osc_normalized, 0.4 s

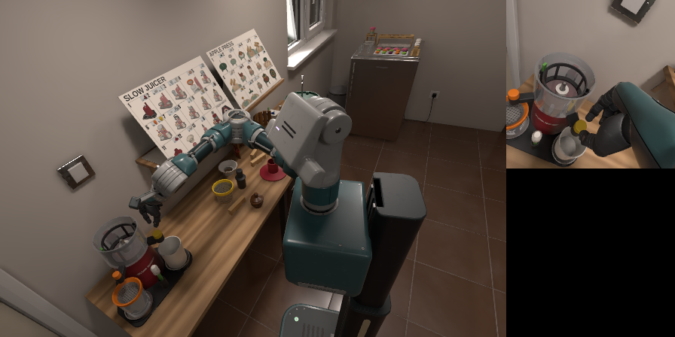R 562 -6 1051, 9 19 -98, 96 -28 3, 6, tips 15 31 124, 16 62 125, 6 44 73, -10 41 65, -22 40 58. Base. Camera 45 392 1661, 27 -72 -63, -96 -26 -12

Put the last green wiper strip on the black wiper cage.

[-0.277, -0.200, -0.058, 0.000, 0.000, 0.000, 0.87, 0.000, 0.000, 0.000, 0.000, 0.000, 0.000, 0.001, 0.000, 0.009, 0.000, -0.007, 0.001, 0.005, -0.006, 0.006, 0.000, 0.000, 0.000]
